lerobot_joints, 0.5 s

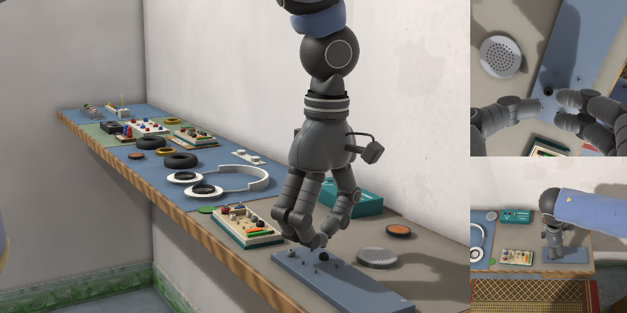R joints 119 17 -112 114 -67 20 -34, 639 39 39, -1 1 -100, -76 -65 0, 14, tips 0 -19 159, 15 17 160, -15 17 160. Torso joints 457. Camera 473 -696 361, 6 96 -26, 100 -6 0
{"j1.pos": 119.0, "j2.pos": 16.9, "j3.pos": -111.7, "j4.pos": 114.3, "j5.pos": -66.7, "j6.pos": 20.3, "j7.pos": -33.9, "grip.pos": 9, "thumb_x.pos": 0.0, "thumb_y.pos": -19.2, "thumb_z.pos": 158.8, "index_x.pos": 15.2, "index_y.pos": 17.3, "index_z.pos": 160.0, "middle_x.pos": -15.2, "middle_y.pos": 17.5, "middle_z.pos": 159.8, "t1.pos": 456.9}

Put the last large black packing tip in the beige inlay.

{"j1.pos": 118.7, "j2.pos": 17.0, "j3.pos": -111.8, "j4.pos": 114.7, "j5.pos": -66.5, "j6.pos": 19.3, "j7.pos": -33.5, "grip.pos": 9, "thumb_x.pos": 0.0, "thumb_y.pos": -19.3, "thumb_z.pos": 158.8, "index_x.pos": 15.2, "index_y.pos": 17.5, "index_z.pos": 159.9, "middle_x.pos": -15.2, "middle_y.pos": 17.6, "middle_z.pos": 159.8, "t1.pos": 456.8}
